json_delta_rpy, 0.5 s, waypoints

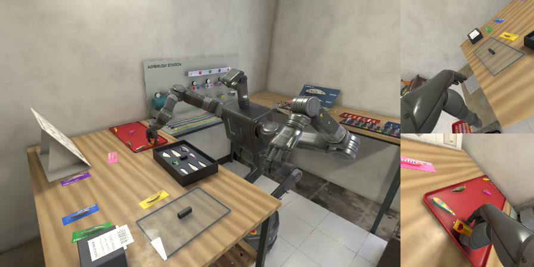R 569 -284 19, 0 0 -100, 50 -87 0, 12, tips 15 28 125, 15 66 126, 7 43 74, -10 40 66, -22 39 60. L 351 491 218, 0 0 -100, -98 -17 0, 96, tips 15 12 123, 21 -106 124, 4 -106 125, -13 -107 122, -28 -104 102. Base. Camera 911 929 625, -45 -79 -41, -87 49 0

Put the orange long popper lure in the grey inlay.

{"right": {"position": {"x": -0.7, "y": 0.3, "z": 10.7}, "rotation": {"roll": 0.1, "pitch": 0.1, "yaw": 0.0}, "grip": 0.00, "thumb": {"thumb_x": 1.0, "thumb_y": 10.2, "thumb_z": -2.2}, "index": {"index_x": 1.6, "index_y": -10.3, "index_z": -2.4}, "middle": {"middle_x": 0.0, "middle_y": 0.6, "middle_z": -4.3}, "ring": {"ring_x": 0.0, "ring_y": 0.0, "ring_z": -4.2}, "little": {"little_x": 1.5, "little_y": 0.0, "little_z": -4.2}}, "left": {"position": {"x": 0.1, "y": -0.1, "z": -0.1}}}
